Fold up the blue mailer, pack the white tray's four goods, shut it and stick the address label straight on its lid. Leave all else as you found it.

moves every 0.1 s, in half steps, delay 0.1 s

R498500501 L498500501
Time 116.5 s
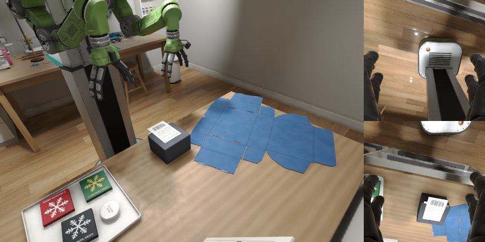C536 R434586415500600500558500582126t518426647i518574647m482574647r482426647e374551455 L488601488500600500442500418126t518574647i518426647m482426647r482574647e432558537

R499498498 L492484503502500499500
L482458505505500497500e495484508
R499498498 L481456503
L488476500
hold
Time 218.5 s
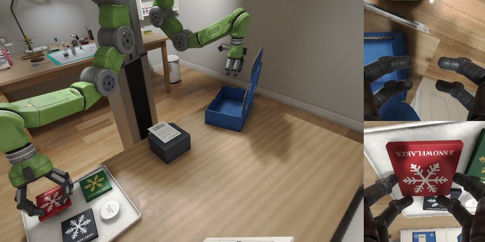C536 R402629328520594472581500559076t518456646i518547646m482525645r482474644e423579414 L562614491500600500549500587033t519524630i518476630m482476630r482524630e500578528

hold
hold
R499498503
hold
hold
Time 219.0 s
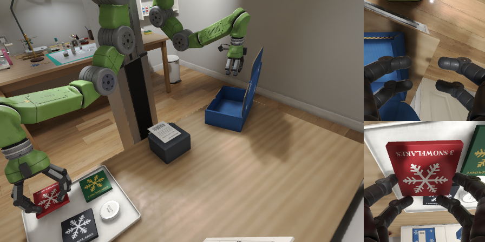C536 R402627328520594473581500559076t518456646i518547646m482525645r482474644e423578414 L562614491501600500549500587033t519524630i518476630m482476630r482524630e500578528

hold
R529462506
R560430509
R582430514500498500500
R594454517502496499500
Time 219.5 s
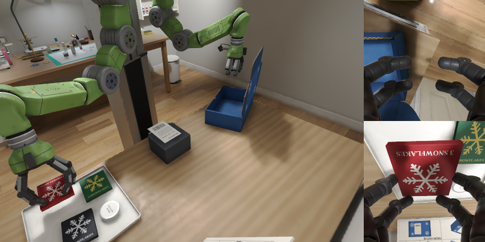C536 R410618329520594472581500559076t518456646i518547646m482525645r482474644e425578415 L562614491501600500549500587033t519524630i518476630m482476630r482524630e500578528

R606476518502492499500
R613490519499490498500
R614498521499490498500
R613498524499490498500
R612498531501492497500
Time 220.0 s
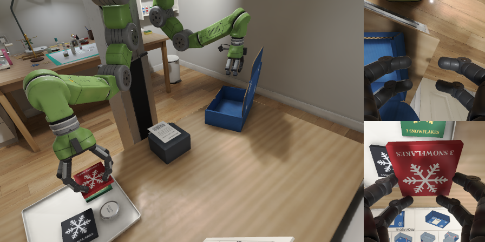C536 R435614333521594473577501564076t518456646i518547646m482525645r482474644e435580421 L562614492501600500549500587033t519524630i518476630m482476630r482524630e500578528

R609498539501492497500
R606498547500492500500
R604498552500490500500
R604498555501490497500
R604498555501492497500
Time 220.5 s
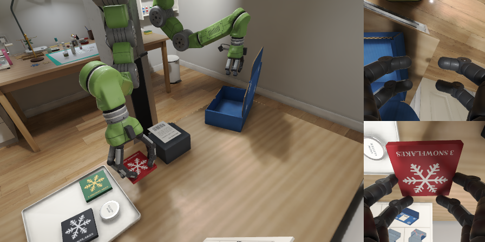C536 R467613344523594475571501570076t518456646i518547646m482525645r482474644e442583430 L562614492501600500549500587033t519524630i518476630m482476630r482524630e500578528

R601500558501492497500
R598498562499492498500
R593498566499492498500
R592498572501490497500
R590498573502490499500
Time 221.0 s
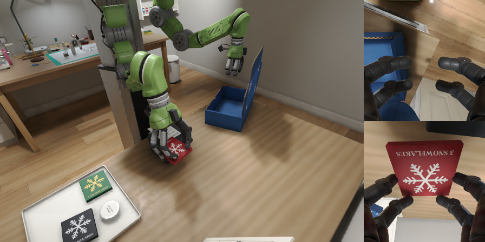C536 R493613360525594477567501575076t518456646i518547646m482525645r482474644e445584438 L562614492500600500549500587033t519524630i518476630m482476630r482524630e500578528

R589498575502490499500
R583500578501492497500
R578500585501492497500
R568498592502490499500
R559498601502490499500
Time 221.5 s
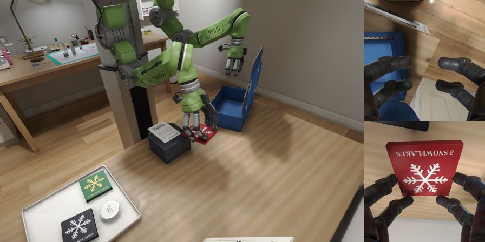C536 R516613381527594479561501580076t518456646i518547646m482525645r482474644e447585442 L562614492500600500549500587033t519524630i518476630m482476630r482524630e500578528

R555498602501490497500
R553498603501492497500
R555500602502492499500
R557500601502490499500
R561498600502490499500
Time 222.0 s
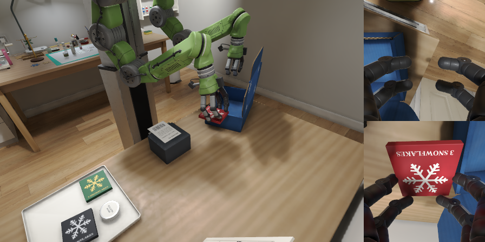C536 R531613408528594481555501584076t518456646i518547646m482525645r482474644e447586446 L562614492501600500549500587033t519524630i518476630m482476630r482524630e500578528

R561498600502492499500
R562498599502492499500
R562500599502492499500
R562504593502492499500
R555514584502492499500
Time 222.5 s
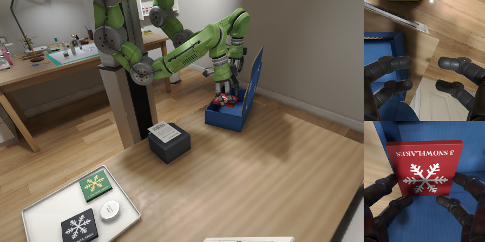C536 R548614434530594483548501587076t518456646i518547646m482525645r482474644e457585448 L562614492501600500549500587033t519524630i518476630m482476630r482524630e500578528

R540540561502494499500
R524570537
R510590515501498497500
R501592502501498497500
R496576497
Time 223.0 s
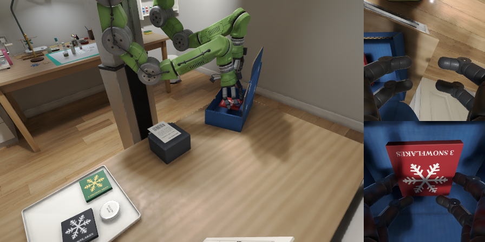C536 R556629446530594484545501589076t518456646i518547646m482525645r482474644e462587451 L562614492500600500549500587033t519524630i518476630m482476630r482524630e500578528

R496552497
hold
R497502499t500510499i500483499
R497498499t500504500i500494500
Rt500500501i500501500m500500501r500500501
Rt500499500i500502500m500501502r500499502
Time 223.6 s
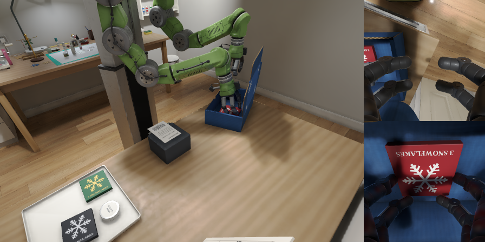C536 R555638446531594485545500589077t518455646i518547646m482525645r482474644e460589450 L562614492500600500549500587033t519524630i518476630m482476630r482524630e500578528

Rt500499500i500502500m500502502r500498502
Rt500498500i500502500m500503501r500497501
Rt500495500i500505500m500510501r500490501
Rt500494500i500506500m500518501r500482501
Ri500503501m500519501r500481501
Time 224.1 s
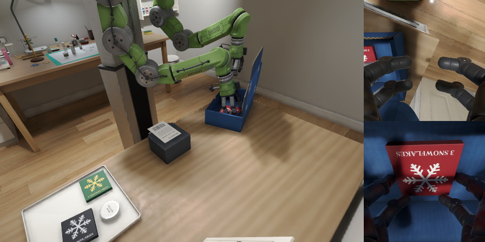C536 R555638446531594485545500589087t518450647i518553646m482532647r482467647e460589450 L562614492500600500549500587033t519524630i518476630m482476630r482524630e500578528

Ri500499501m500515500r500485500
Ri500498500m500509499r500491499
Ri500498500m500506499r500495499
Rr500497499
hold
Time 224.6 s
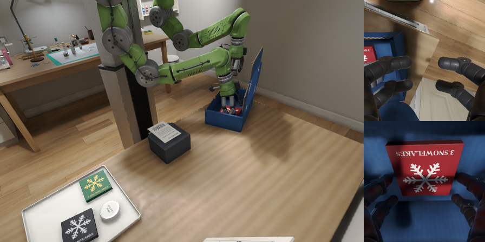C536 R555638446531594485545500589090t518447647i518553647m482551647r482449647e460589450 L562614492500600500549500587033t519524630i518476630m482476630r482524630e500578528

Rr500499500
Rr500499500
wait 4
R497498499
hold
R497500499
hold
hold
R497452499
R496408497
R490398487500504500500
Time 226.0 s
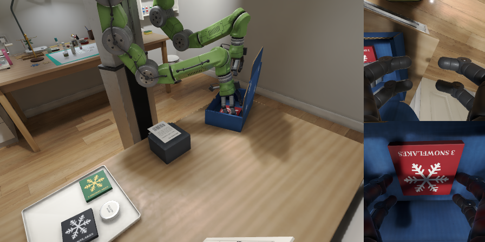C536 R555635445531594485545500589090t518447647i518553647m482552647r482447647e460589450 L562614492500600500549500587033t519524630i518476630m482476630r482524630e500578528

R477420471500512500500t500497500i500502500m500503500r500497500
R461448446500522500500t500496500i500504500m500504500r500496500
R448470423499532503500m500504500
R439484409499538503500
R436488407500540500500
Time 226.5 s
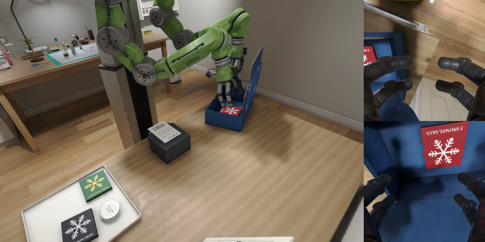C536 R548617435529594481557499582097t518444647i518556647m482556647r482444647e458586448 L562614492500600500549500587033t519524630i518476630m482476630r482524630e500578528

R438492406498538501500
R441494404498538501500
R447496403498540501500
R456498402498540501500
R461498399499540503500
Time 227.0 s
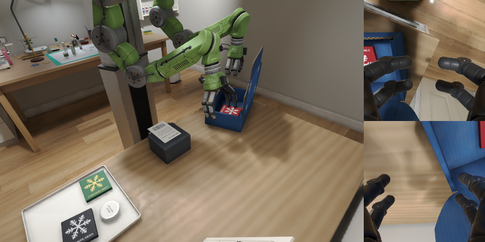C536 R533615410521594473581499558098t518443647i518557647m482557647r482444647e451587446 L562614492500600500549500587033t519524630i518476630m482476630r482524630e500578528

R461498399499538503500
R459498400498538501500
R454498402497538499500
R444498409498540501500
R434498416498540501500
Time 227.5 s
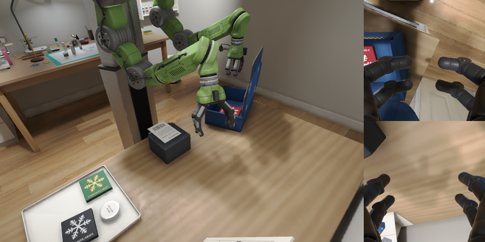C536 R522615383510594468596499527098t518443647i518557647m482557647r482444647e455586440 L562614492500600500549500587033t519524630i518476630m482476630r482524630e500578528

R428498419498538501500
R425498421498538501500
R426498422498538501500
R424500423498538501500
R418498426498538501500
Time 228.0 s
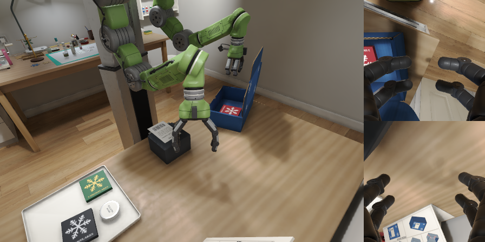C536 R503615362498594466600500493098t518443647i518557647m482557647r482444647e455585434 L562614492500600500549500587033t519524630i518476630m482476630r482524630e500578528

R414498430498538501500
R412498431498536501500
R410498432500536500500
R409498435500536500500
R407500435498536501500
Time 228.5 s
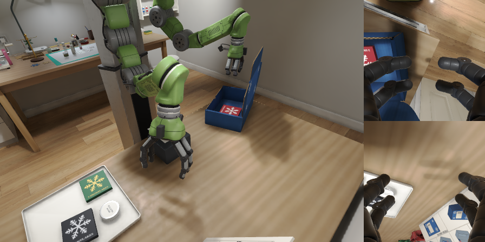C536 R481615343487594469592500460098t518443647i518557647m482557647r482444647e453584425 L562614492500600500549500587033t519524630i518476630m482476630r482524630e500578528

R406504441499536503500
R402508447498534501500
R399514455498532501500
R399518459498532501500
R397518460498532501500
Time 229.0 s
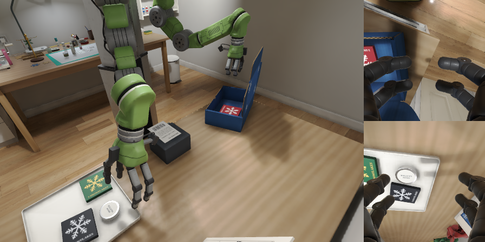C536 R455618327478594475575500434098t518443647i518557647m482557647r482444647e449582414 L562614492500600500549500587033t519524630i518476630m482476630r482524630e500578528

R397518460498530501500
R397518460498530501500
R403518464498530501500
R439510478498518501500
R477502493
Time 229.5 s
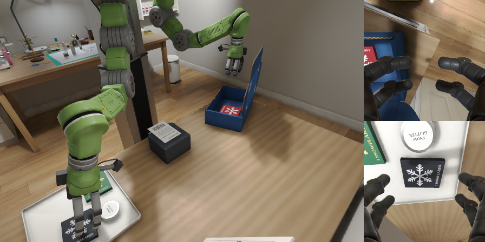C536 R428623317472594482553500415098t518443647i518557647m482557647r482444647e442578404 L562614492500600500549500587033t519524630i518476630m482476630r482524630e500578528

hold
hold
hold
R501498502500500500500
R488514494t500496500i500504500m500504500r500495500
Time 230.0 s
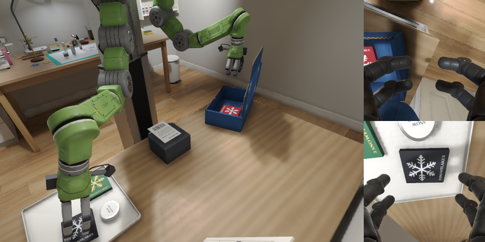C536 R426624316471594482551500414098t518443647i518557647m482557647r482444647e441578403 L562614492500600500549500587033t519524630i518476630m482476630r482524630e500578528

R469540481
R461556479
R471552485r500499500
R483540492
R493530499
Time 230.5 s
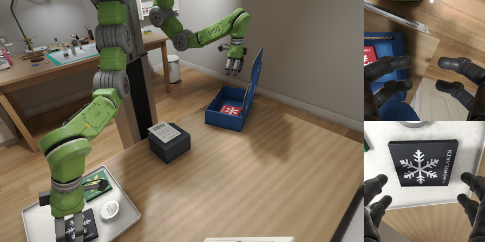C536 R419634312471594483551500414105t518439647i518560647m482560647r482439647e439577400 L562614491501600500549500587033t519524630i518476630m482476630r482524630e500578528

R499520503
hold
hold
hold
hold
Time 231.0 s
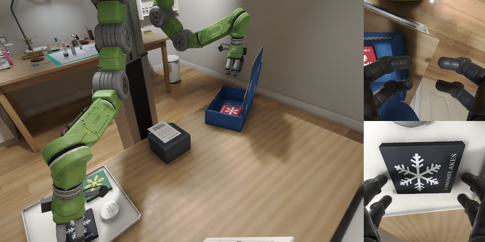C536 R419638311471594482551499414106t518439647i518561647m482560647r482439647e439577399 L562614492500600500549500587033t519524630i518476630m482476630r482524630e500578528

Rt500503500i500497500m500498500r500502500
R500504504t500509500i500492500m500493500r500508500
Rt500513500i500488500m500489500r500512500
Ri500487500m500489500r500512500
Ri500494501m500496500r500505500
Rt500503501i500498501m500496500r500504500
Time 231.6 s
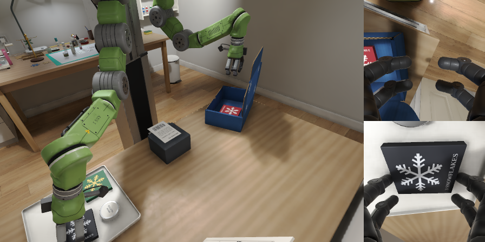C536 R419638311471594482551500414088t518448646i518552646m482549647r482451647e439577399 L562614492500600500549500587033t519524630i518476630m482476630r482524630e500578528

Rt500498501i500492501m500495500r500505500
Rt500503501i500485501m500488500r500512500
Rt500508500i500479499m500484499r500517499
R498506505i500481499r500513499
Rt500515499i500477498m500487498r500513498
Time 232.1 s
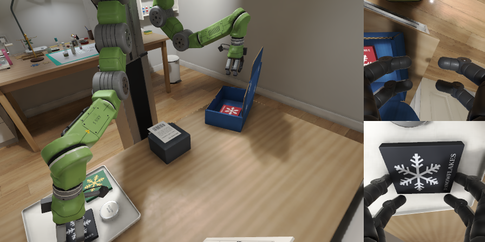C536 R419638311471594482551499414085t518448647i518549646m482536646r482465646e439577399 L562614492500600500549500587033t519524630i518476630m482476630r482524630e500578528

Rt500516499r500508497
R498506505t500513500i500480499m500497499r500503498
Rt500509500i500483499m500504500r500496499
R498504505t500507500i500486500m500508501r500491501
R498490505t500505500i500489500m500509501r500491501
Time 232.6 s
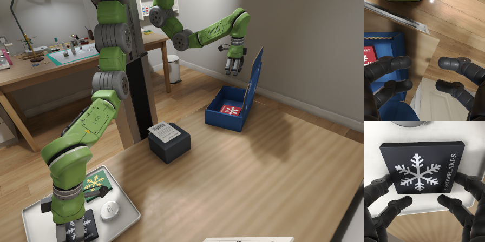C536 R419638311471594482551499414084t518449646i518549646m482529645r482472644e439577399 L562614492500600500549500587033t519524630i518476630m482476630r482524630e500578528

R498472505t500504500i500490500m500508501r500492501
R499444503i500491500m500506500r500494500
R499430503t500504500i500492500m500504500
R499450503t500503500i500493500m500503500r500497500
R499480503m500503500r500497500
